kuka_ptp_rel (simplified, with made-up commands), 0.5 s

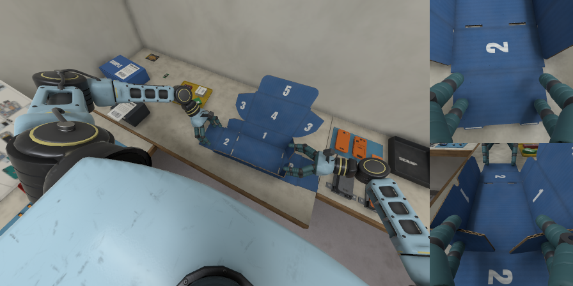R joints 21 48 -37 89 114 -69 1, 427 -138 65, -6 88 -47, 100 7 1, 90, tips 19 -57 133, 19 50 134, -19 61 131, -19 -57 133. L joints 53 70 -83 105 105 -49 19, 398 207 27, 0 -57 -82, -100 0 0, 90, tips 19 53 131, 19 -53 131, -19 -52 131, -19 52 131. Torso joints 720. Base. Head 29 63. Camera 103 28 600, 40 22 -89, 48 -88 0

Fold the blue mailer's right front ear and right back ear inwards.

R: PTP_REL {A1 -0.04, A2 -0.15, A3 -0.15, A4 -0.33, A5 0.00, A6 -0.28, A7 0.07}
R: GRIP(57.0)
R: SET_thumb({thumb_x -0.2, thumb_y 7.6, thumb_z -0.8})
R: SET_index({index_x 0.0, index_y -5.7, index_z -1.3})
R: SET_middle({middle_x 0.0, middle_y -6.7, middle_z -1.3})
R: SET_ring({ring_x 0.0, ring_y 6.8, ring_z -1.9})
L: PTP_REL {A1 0.00, A2 0.02, A3 -0.01, A4 0.05, A5 -0.04, A6 0.03, A7 0.03}
L: GRIP(90.3)
L: SET_middle({middle_x 0.0, middle_y -1.0, middle_z -0.9})
